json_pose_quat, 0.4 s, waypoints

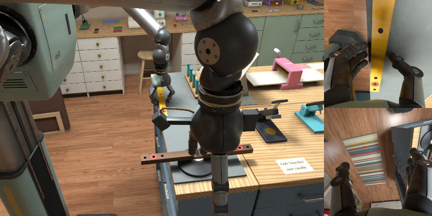R 483 -381 1205, 0 -1 -100, 0 100 -1, 126, tips 0 -75 145, 23 74 147, 0 74 147, -23 74 147. L 402 408 889, -1 0 -100, 100 9 -1, 46, tips 0 33 145, 23 -31 147, 0 -31 147, -23 -31 147. Base. Camera 401 -687 1544, 0 84 -54, 100 -1 -2
{"right": {"position": [0.483, -0.381, 1.205], "rotation": [0.002, -0.001, 1.000, -0.006], "gripper": 0.126, "thumb": [0.000, -0.075, 0.145], "index": [0.023, 0.074, 0.147], "middle": [0.000, 0.074, 0.147], "ring": [-0.023, 0.074, 0.147]}, "left": {"position": [0.402, 0.408, 0.889], "rotation": [0.005, -0.676, -0.737, 0.002], "gripper": 0.046, "thumb": [0.000, 0.033, 0.145], "index": [0.023, -0.031, 0.147], "middle": [0.000, -0.031, 0.147], "ring": [-0.023, -0.031, 0.147]}, "base": [0.000, 0.000, 0.000]}

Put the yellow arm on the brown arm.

{"right": {"rotation": [0.002, -0.001, 1.000, -0.005]}, "left": {"rotation": [0.004, -0.676, -0.737, 0.002], "gripper": 0.034, "thumb": [0.000, 0.025, 0.145], "index": [0.023, -0.024, 0.147], "middle": [0.000, -0.023, 0.147], "ring": [-0.023, -0.024, 0.147]}}
